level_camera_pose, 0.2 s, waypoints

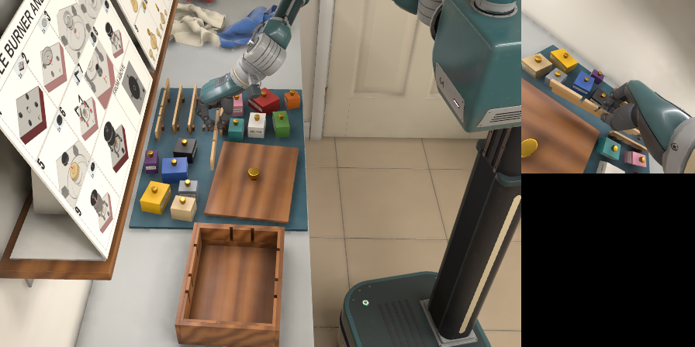R -107 928 1121, -6 100 1, -100 -6 4, 0, tips 15 39 124, 24 54 126, 5 55 125, -10 40 59, -19 37 58. Base. Camera 1043, 0 70 72, 100 0 0
R473732530494600501400494504000t500500500i500500500m500500500r500500500l500500500 B500500500

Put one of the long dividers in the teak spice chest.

R476732516494600501400494504000t503523490i497486494m500489494l501500501
